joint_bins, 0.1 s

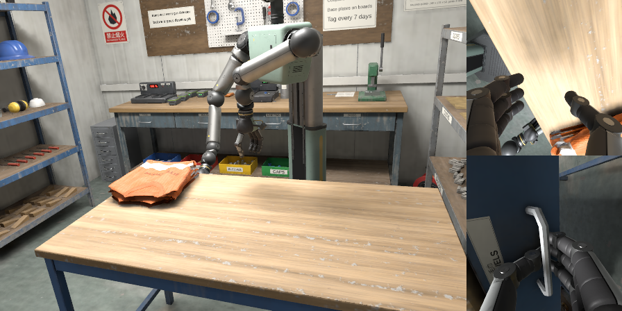R joints 34 22 -107 52 29 2 -113, 555 -57 683, 65 57 -50, -38 -33 -87, 0, tips 0 -1 142, 23 3 146, 0 10 149, -23 3 146. L joints 99 52 -120 121 -67 -7 -8, 420 261 964, 1 0 -100, 96 27 1, 60, tips 0 40 145, 23 -38 146, 0 -38 147, -23 -38 147. Torso joints 849. Base. Camera 1151 1486 1449, -45 -83 -33, -86 50 -8

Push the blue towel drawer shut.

128 130 127 131 129 127 127 0 128 126 129 128 129 128 128 130 128 128 129 128 128 128 128 128 128 128 128 121 128 128 128 128 128 128 128 128 128 128 128 128 128 128 128 128
